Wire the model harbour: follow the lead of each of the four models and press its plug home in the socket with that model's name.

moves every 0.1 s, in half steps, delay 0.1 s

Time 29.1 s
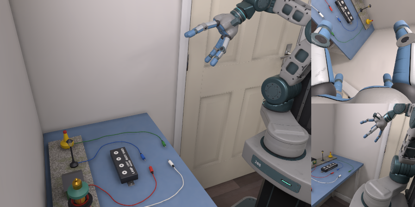C529 R546572488425565487456466583161t500407658i593500658m500593658r407500658e642548461

hold
R500494500
R500482500e500482500
R500470500e500468498
R500470498e500466498
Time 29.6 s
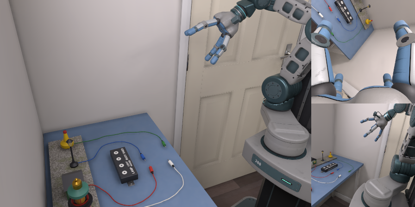C529 R546569488425565487456466583161t500407658i593500658m500593658r407500658e642544461

R500484500e500482498
hold
hold
R494504496t500502500i498500500m500498500r502500500
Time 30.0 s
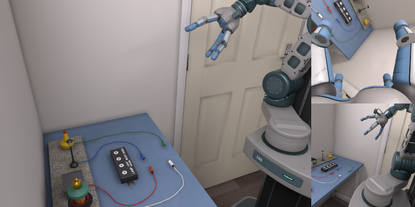C529 R546567488425565487456466583161t500407658i593500658m500593658r407500658e642542461

R490512492500498498500t500512500i488500500m500488500r512500500
R480524486500496494500
R472534481500494492500t500511499i489500499m500489499r511500499
R465538477500494492500t500511499i490500499m500490499r510500499
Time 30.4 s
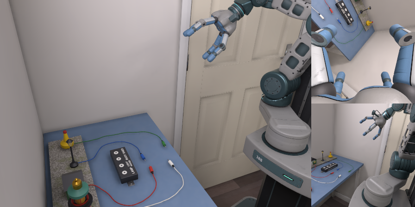C529 R542571485428567484453468582143t500420658i581500658m500581658r419500658e640542461

R463540475500494492500t500512500i489500500m500489500r511500500
R465540475500494492500t500513500i488500500m500488500r512500500
R465542477500494492500t500513500i488500500m500488500r512500500
R465542477500494492500t500512500i488500500m500488500r512500500
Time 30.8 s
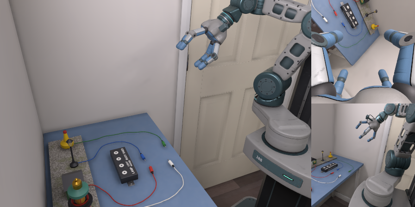C529 R535580480433571481447471580112t500436657i567500658m500567658r433500658e636543462

R465540477500494492500t500512500i488500500m500488500r512500500
R465540477500492492500t500512500i488500500m500488500r512500500
R465542477500492490500t500512500i488500500m500488500r512500500
R465542477500494490500t500512500i488500500m500488500r512500500
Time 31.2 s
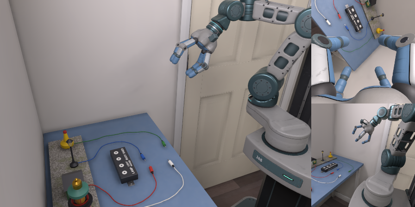C529 R528589475439576477441475577083t500451657i553500658m500553658r447500658e630542465

R465542477500494492500t500512500i488500500m500488500r512500500
R467540477500492492500t500512500i488500500m500488500r512500500
R467540477498492490500t500512500i487500500m500487500r513500500
R467542477498492490500t500511500i488500500m500488500r512500500
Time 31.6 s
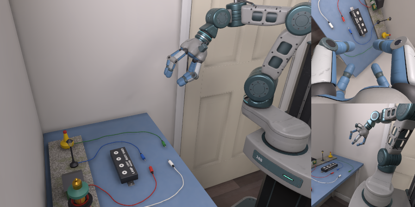C529 R521598470446580473435480574053t500467658i538500658m500538658r462500658e621540468

R467542479500492492500t500505500i488500500m500488500r512500500
R467542479500492492500t500503500i494500500m500494500r506500500
R467542479498492490500
R467542479498492490500t500507497i491500496m500491496r509500496
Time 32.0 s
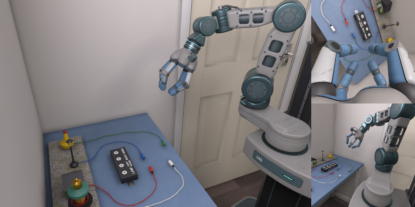C529 R514608465453583469429486569037t500473658i529500658m500529658r471500658e610538471

R467542479500490490500t500501500i498500500m500498500r502500500
R469542479500490490500t500499501
R469542479498490490500
R470542481498492490500
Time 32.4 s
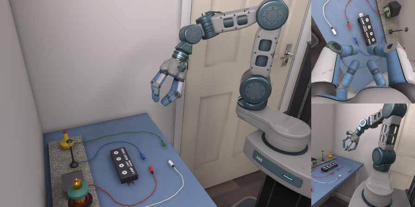C529 R507617460462586465424492564033t500474658i526500657m500526657r474500657e597538473

R470542481498490490500
R470542481498490490500
R472542483498490488500
R474542481498490488500
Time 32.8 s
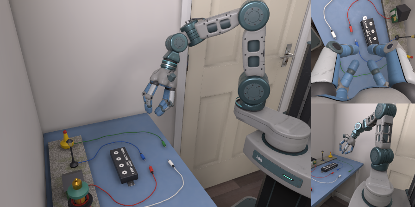C529 R501626456472588461419500558033t500474658i526500658m500527658r474500658e582540474

R474542481498488488500
R474544483498488488500
R474544485498488488500
R476544485496488488500
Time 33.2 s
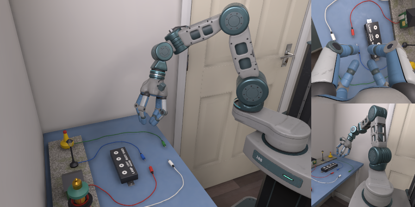C529 R496636452484589458414509551033t500474658i526500658m500527658r474500658e567545475

R476542485496488488500
R478542487496488486500
R478542487496486486500e434548510
R480542486496486486500
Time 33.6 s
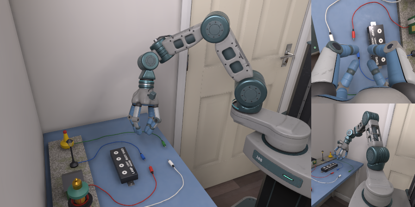C529 R492645449498589454411520542033t500474658i527500658m500527658r474500658e552553477

R482542490494486486500
R484542490494484484500
R486542492494484484500
R490536494494486484500
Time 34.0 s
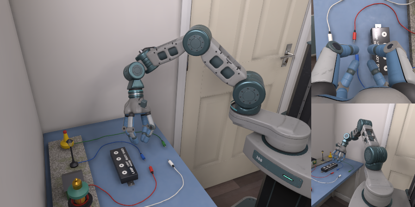C529 R488654447514586451410532530033t500474658i527500658m500527658r474500658e538566478

R494530496494488486500
R498522498496490490500
R500514500498494494500
hold
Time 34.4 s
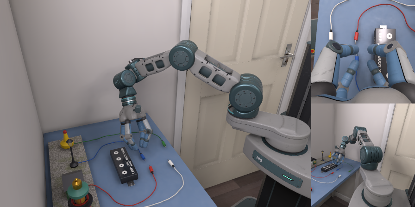C529 R488658447524583450411539523033t500474658i527500658m500527658r474500658e529578477

hold
R500500500
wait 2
R502506502
R506514504
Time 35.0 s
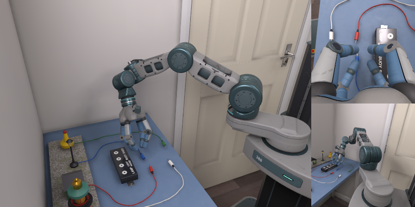C529 R488659447524583450411540522033t500474658i527500658m500527658r474500658e529579477

R512526506
R516538508
R516542510500502500500
R512538508
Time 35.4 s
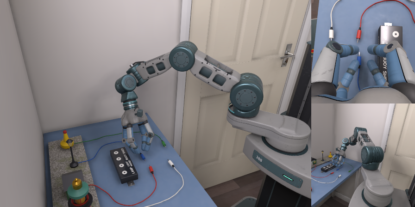C529 R491665448524583449411540523033t500474658i527500658m500527658r474500658e531578480

R506530504
R504522502
R500516502
R500512500
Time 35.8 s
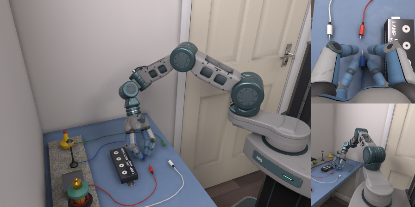C529 R492671449524583449411540523033t500474658i527500658m500526657r474500657e531580480

R500510500
R500510498
hold
Rm500504502r496500502
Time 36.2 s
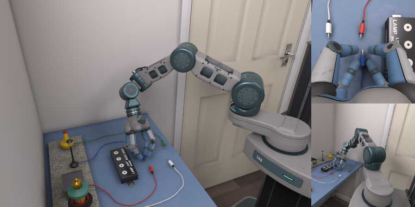C529 R492672449523583449411539523030t500474658i527500658m500523656r477500656e531580480

Rm500505502r495500502
Rr494500503
Rt500507500i494500500m500499502r501500502
R502506498500502500500t500503499i497500499m500501501r499500501
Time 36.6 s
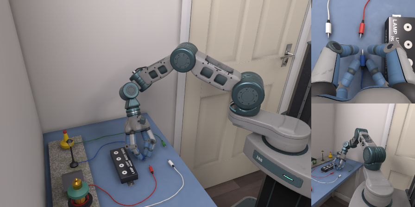C529 R492672449523583449411539523028t500476658i525500658m500523656r478500656e531580480

Rt500504498i494500498m500497499r503500499
Rt500503498i494500498m500497499r503500499
R500504498
Rt500502500
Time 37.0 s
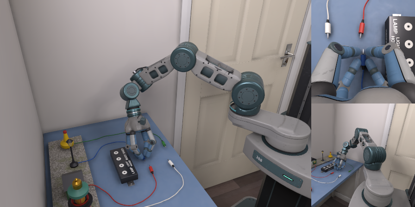C529 R492672449523583449411539524020t500481656i519500656m500519655r481500655e531579480

R500504498i499500500
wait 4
R500500498
R500494498
R498482500
R494470504500504500500
